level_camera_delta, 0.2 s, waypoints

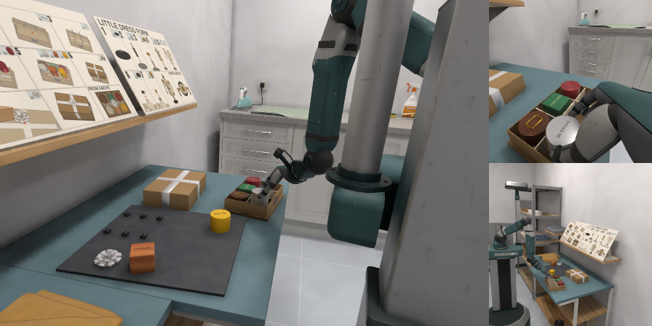R 78 359 873, -64 76 10, 16 0 99, 32, tips 15 14 124, 15 79 126, 6 45 65. Base. Camera 439, 2 30 95, 100 -6 0

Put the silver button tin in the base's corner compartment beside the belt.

R500520500500500500484t501507499i500492499m500500499 B501500500
